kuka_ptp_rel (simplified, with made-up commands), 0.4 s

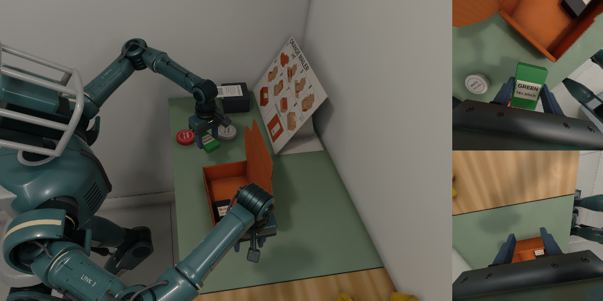R joints 110 47 -95 84 -73 97 -53, 510 -261 182, 1 11 -99, -100 -2 -1, 50. L joints 115 40 -109 97 109 -86 -10, 474 186 126, 0 0 -100, -89 -45 0, 51. Torso joints 255. Base. Camera 360 -712 991, 14 69 -71, 98 -19 1

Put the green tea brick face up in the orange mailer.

L: PTP_REL {A1 -3.02, A2 -14.72, A3 3.86, A4 -9.34, A5 1.10, A6 -0.30, A7 -10.20}
L: GRIP(48.7)
